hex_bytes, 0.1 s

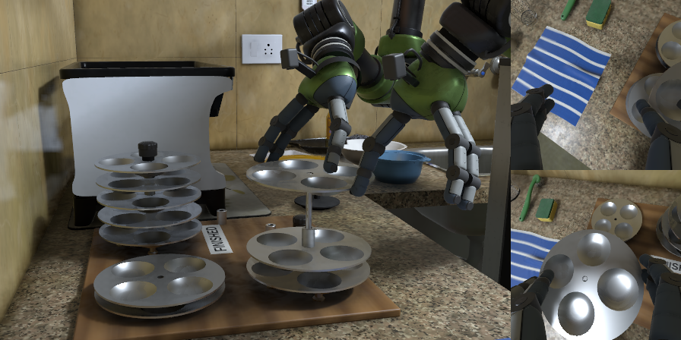R 56 150 750, -40 83 -38, -56 11 82, 123, tips 0 -71 146, 12 69 147, -12 70 146. L 166 154 607, -27 90 -35, -60 13 79, 119, tips 0 68 146, 12 -68 147, -12 -68 147. Camera 1188, 0 22 98, 100 0 0

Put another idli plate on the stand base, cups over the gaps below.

7F48028118008008002398008008008008008008008008007F8804816800800800013800800800800800800800800800
